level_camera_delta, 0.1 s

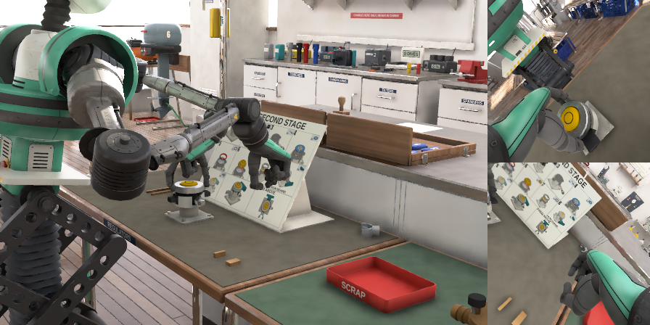R 51 388 1377, 0 100 -2, 65 2 76, 5, tips 17 32 106, 18 62 108, 7 43 74, -10 40 66, -21 39 59. L -144 451 1660, 1 100 0, 93 -1 37, 80, tips 14 1 125, 25 -94 126, 7 -95 125, -10 -43 56, -22 -42 51. Base. Camera 545, 0 23 97, 100 -1 0

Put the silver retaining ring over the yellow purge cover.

R500500500500500500501t500500500i500500500m500500500r500500499l500500500 L500500501500442500509t500505500i499494500m499494500r500501502l500501501 B500500500
